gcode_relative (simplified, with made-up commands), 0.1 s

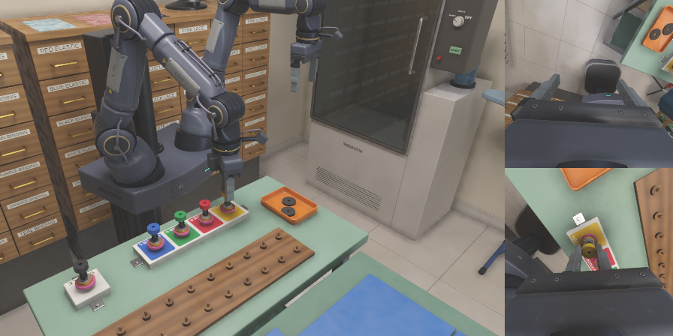R 439 -179 76, 0 0 -100, 80 -60 0, 26. L 443 214 259, 0 0 -100, 0 -100 0, 110. Base. Camera 928 -832 624, -46 73 -50, 84 54 1

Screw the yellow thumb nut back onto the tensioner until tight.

T1 G91 G1 X-0.3 Y0.2 Z-0.1 A0.0 B0.0 C-11.5 S0.2
